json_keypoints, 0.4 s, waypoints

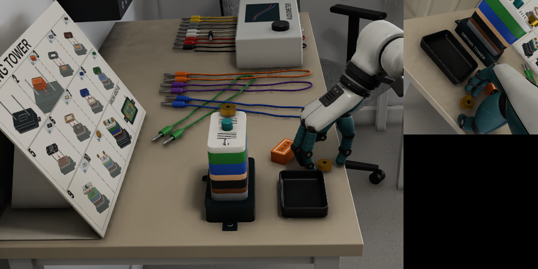R 399 -352 866, 0 0 -100, 98 18 0, 40, tips 15 19 124, 24 74 126, 6 74 125, -10 40 65, -21 39 59. Base. Camera 599 524 1441, 1 -87 -50, -100 3 -8
{"arm": {"points": [399.4, -352.6, 986.3, 369.9, -357.9, 866.3, 429.1, -346.8, 866.4], "thumb": [14.7, 19.1, 124.1], "index": [24.2, 74.5, 125.7], "middle": [6.2, 74.3, 125.5], "ring": [-9.9, 40.0, 64.7], "little": [-21.2, 39.0, 58.9]}, "base": [0.0, 0.0, 0.000]}

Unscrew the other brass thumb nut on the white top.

{"arm": {"points": [399.8, -351.3, 1040.9, 370.1, -356.5, 920.8, 429.9, -345.6, 920.9], "thumb": [14.8, 18.7, 124.1], "index": [23.7, 73.5, 125.7], "middle": [6.2, 73.8, 125.5], "ring": [-9.9, 40.2, 65.8], "little": [-21.1, 39.1, 59.6]}}
